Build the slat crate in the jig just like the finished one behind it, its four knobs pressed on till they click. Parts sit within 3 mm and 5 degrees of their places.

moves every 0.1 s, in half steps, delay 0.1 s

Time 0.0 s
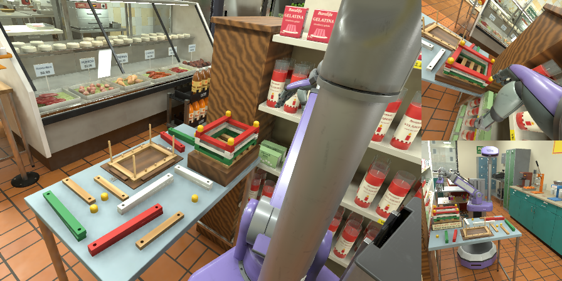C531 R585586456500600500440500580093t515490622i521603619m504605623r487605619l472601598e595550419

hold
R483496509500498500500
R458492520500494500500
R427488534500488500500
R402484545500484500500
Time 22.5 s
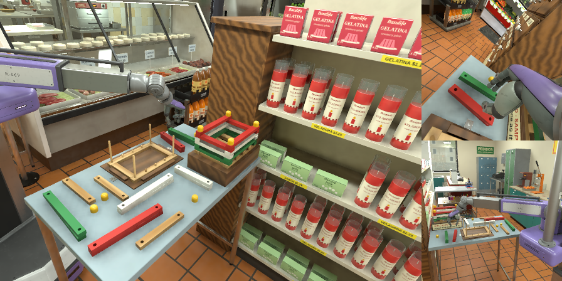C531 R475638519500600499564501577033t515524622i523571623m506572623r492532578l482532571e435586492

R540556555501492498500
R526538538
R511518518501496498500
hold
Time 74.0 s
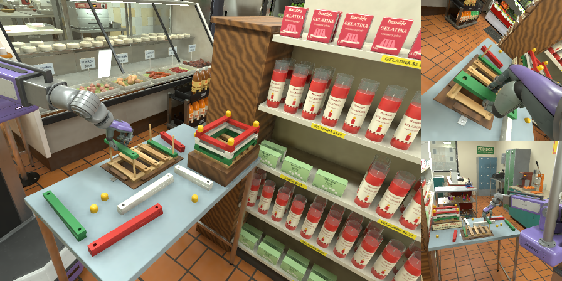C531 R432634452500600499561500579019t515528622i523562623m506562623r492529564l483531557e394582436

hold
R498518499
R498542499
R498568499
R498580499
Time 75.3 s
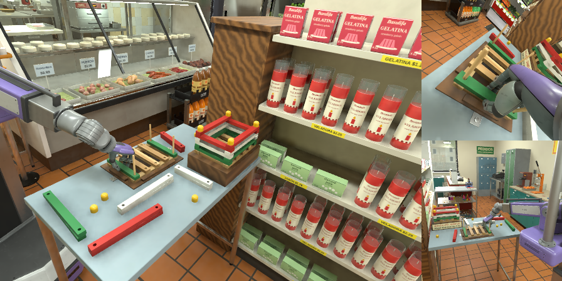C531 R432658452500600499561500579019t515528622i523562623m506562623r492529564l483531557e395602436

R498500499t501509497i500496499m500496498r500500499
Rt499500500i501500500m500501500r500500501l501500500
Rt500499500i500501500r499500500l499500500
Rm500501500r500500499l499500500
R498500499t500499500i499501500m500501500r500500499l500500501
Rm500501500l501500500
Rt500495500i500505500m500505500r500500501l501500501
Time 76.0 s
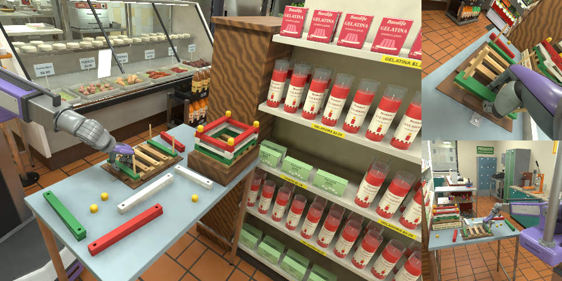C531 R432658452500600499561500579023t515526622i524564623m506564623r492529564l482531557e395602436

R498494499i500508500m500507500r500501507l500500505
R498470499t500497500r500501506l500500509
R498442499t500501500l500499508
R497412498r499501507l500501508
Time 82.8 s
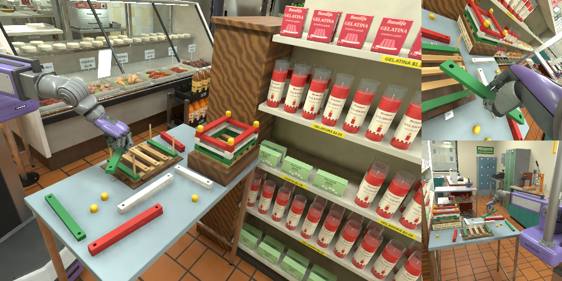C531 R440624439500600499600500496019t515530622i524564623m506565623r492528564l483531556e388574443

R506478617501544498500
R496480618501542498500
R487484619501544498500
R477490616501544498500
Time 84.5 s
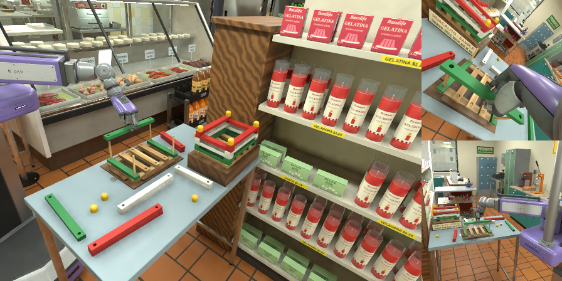C531 R434629483501600499580499440019t515530622i524564623m506565623r492528564l483531556e384579492

Rt501516495i498490498
hold
R498498496
hold
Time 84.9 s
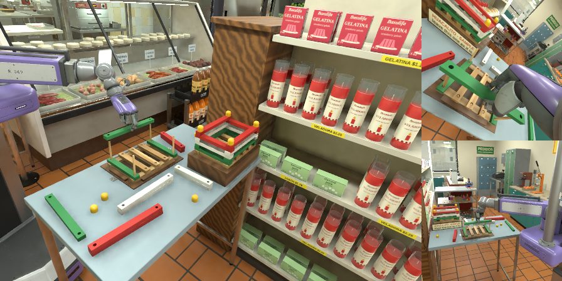C531 R434629483501600499580499440019t515530622i523564623m506564623r492528564l483531556e384579492

hold
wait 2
R499502497
R498506499501500498500
R498510499
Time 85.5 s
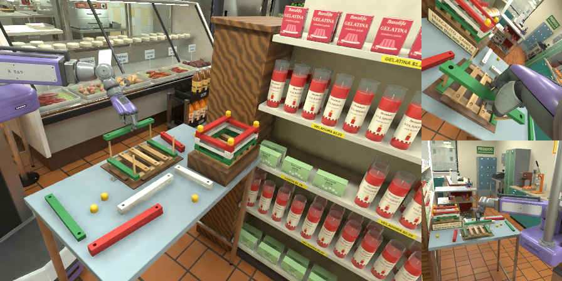C531 R434630483501600499580499440019t514530622i523564623m506564623r492528564l483531556e384579492

R498510499
R499510497
R499510497
R498512499
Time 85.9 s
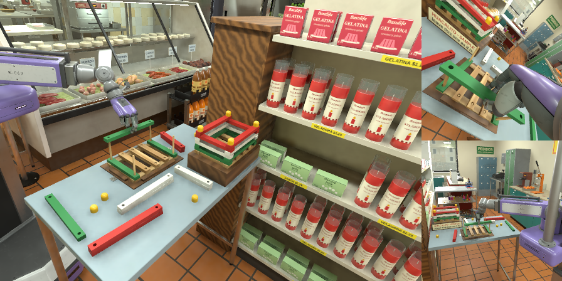C531 R434632483502600500580499440019t514530622i523564623m506564623r492528564l483531556e384581491

R498510499
R498506499
hold
hold
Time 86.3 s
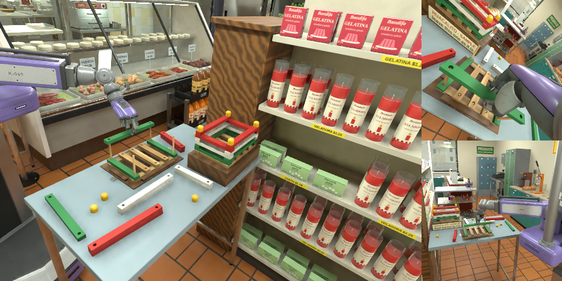C531 R434634483502600500580498440019t514530622i523564623m506564623r492528564l483531556e384582492

hold
R498526499
R498552499
R498576499
R498580499
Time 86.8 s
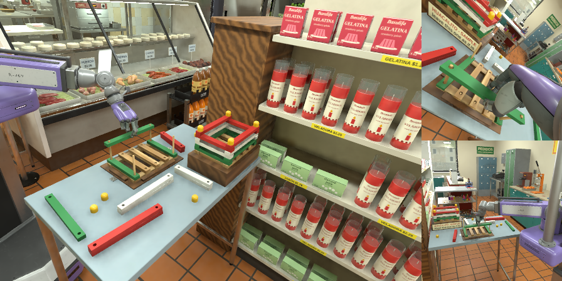C531 R434639483502600500580499440019t515530622i523564623m506564623r492528564l483531556e384586492

R498570499
R498552499
R497528498
hold
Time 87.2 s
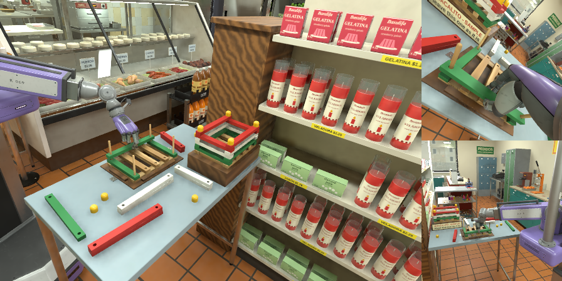C531 R434652483502600500580498440019t514530622i523564623m506564623r492528564l483531556e384597492

hold
hold
R498498499t502513496i499493498m500494497
R498500499t501504499i500498500m500498499r500500499
Rt500499500i500501500m500501500r500500501
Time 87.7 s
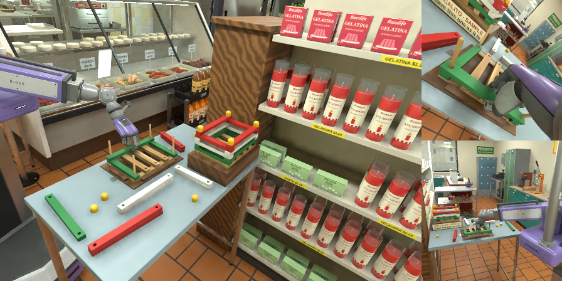C531 R434654483502600500580498440019t515530622i523564623m506564623r492528564l483531556e384598492

Rr499500500
Rt500499500m500501500r500500499
Rt500499500i500501500m500501500r500500499
Rt500497500i500503500m500503500
R498494499t500494500i500508500m500506500r500500503l500499504
R499470497t500496500i500506500m500505500r500499505l500500504
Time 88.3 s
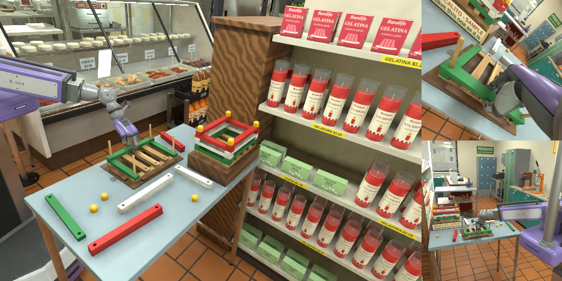C531 R434654483502600500580499440025t515527622i523567623m506567623r492528564l483531557e384599492

R499440497i500503499r499502508l500500509
R500408496500494500500i500500499r499501506l500500505
R503392488500486500500l500500506
R512396463502474501500r500501503l500500504
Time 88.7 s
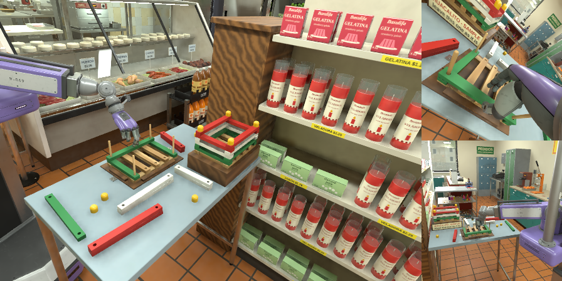C531 R434645483502600500581499441034t514523622i523572623m506572623r492529573l483531564e384591491

R522414434502464501500r500501503l500500504
R530440404500458500500l500501502
R529464390500456500500r500501502l500501502
R522484381500458500500
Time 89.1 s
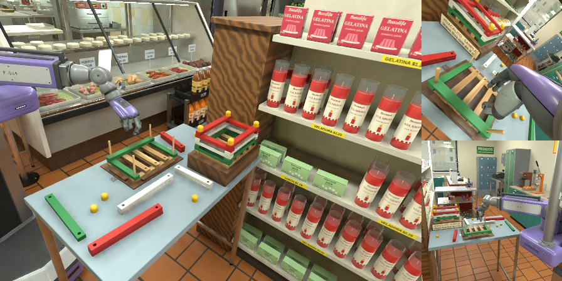C531 R437628473501600501591500459034t514523622i523572623m506572623r492530577l482531568e385577478

R514494379499458497500l500501502
R504500377499458497500
R492500378498458499500
R480500378500458500500
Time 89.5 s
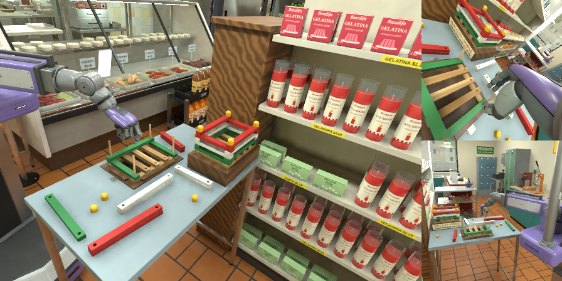C531 R441626450501600501599499486034t514523622i523572623m506572623r492531578l482532570e388576454

R470498381500458500500
R458500385500458500500
R447500391498458499500
R437502394497456501500
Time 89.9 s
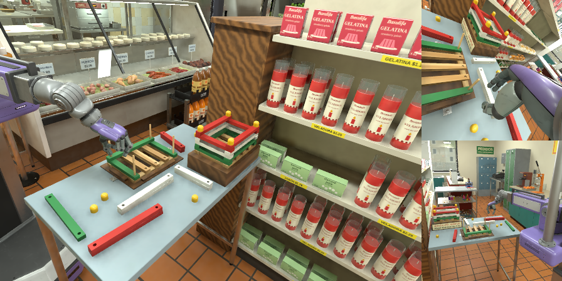C531 R436626428501600502599499513034t514523622i523572623m506572623r492531578l482532570e386576429

R429504399497456501500
R421512408499458502500
R417522415499458502500
R415538423499458502500
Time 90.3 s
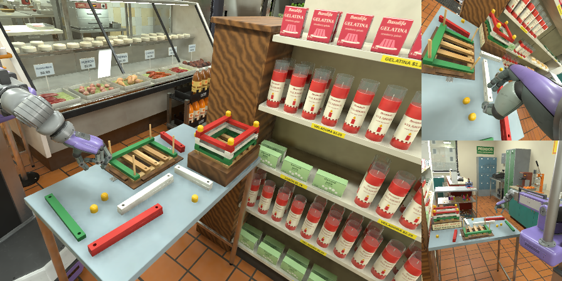C531 R424627409501600501591499540034t514523622i523572623m506572623r492531578l482532570e379577408

R419554432499458502500
R429574447499458502500
R444586461499460502500
R466582478499466502500
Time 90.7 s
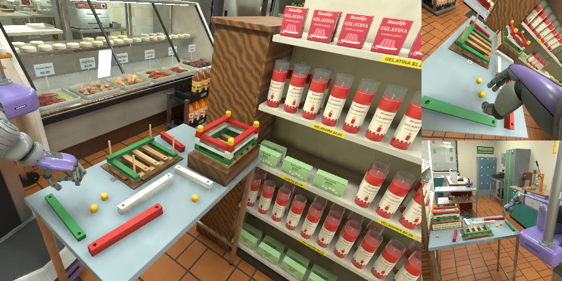C531 R409637395501600501577499564034t514523622i523572623m506572623r492531578l482532570e371585392

R483568490499474502500
R493542496499484502500
hold
hold
